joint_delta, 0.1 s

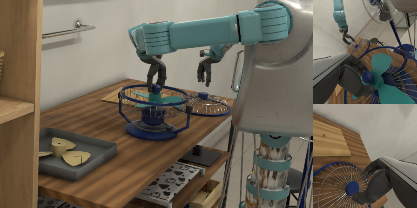R joints 59 89 -89 123 -152 70 -68, 356 -487 120, 0 0 -100, 57 -82 0, 60, tips 15 9 124, 21 84 125, 4 84 125. L joints 82 11 -91 76 104 -57 -50, 450 -60 171, 2 2 -100, 27 96 2, 40, tips 14 -19 124, 22 -75 126, 4 -73 125. Torso joints 340. Base. Camera -67 1688 642, 27 -92 -28, -95 -30 9

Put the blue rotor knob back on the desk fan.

R500500500500500500500501t500499500i500500500m500500500 L532548439631331630867502t500500500i499499500m500498500
